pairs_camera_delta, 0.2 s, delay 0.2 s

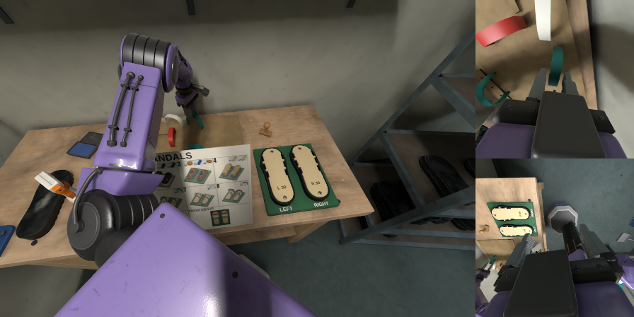R 422 41 216, 0 57 82, 30 79 -54, 94. L -213 -206 824, 1 57 82, 40 -76 52, 34. Base. Head 34 55. Camera 650, 0 -57 -82

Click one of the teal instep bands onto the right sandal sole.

R: position x=+0 y=+0 z=+0 | L: position x=+0 y=+3 z=+3 rotation rx=+0.1 ry=+0.0 rz=+0.0 grip=-34 | base forward=+0 left=+0 turn_left=+0.0 | head pan=-0.1 tilt=-0.1
